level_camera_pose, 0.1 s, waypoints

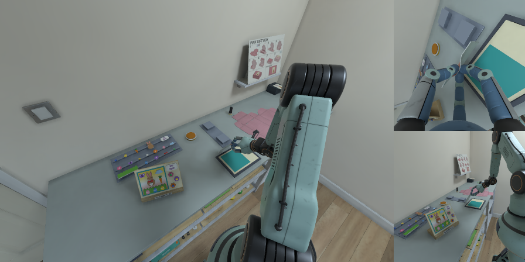R 218 646 574, -43 65 63, 35 76 -55, 1, tips 0 -9 147, 7 5 147, -7 5 147. Base. Camera 769, 0 68 73, 100 0 0
R554662393457565563535576445001t500500500i500500500m500500500 B500500500

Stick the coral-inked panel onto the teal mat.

R555662394458565564536576446000t500503498i499497499m502497499
